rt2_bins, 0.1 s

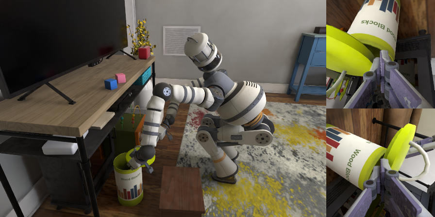R 450 319 324, 26 86 -43, -19 48 85, 0. L 470 500 335, 56 -32 -77, 28 94 -19, 0. Camera 39 1196 1046, 31 -85 -43, -94 -34 0

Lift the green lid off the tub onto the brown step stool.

0 116 126 128 127 128 135 255 111 126 128 128 128 136 252
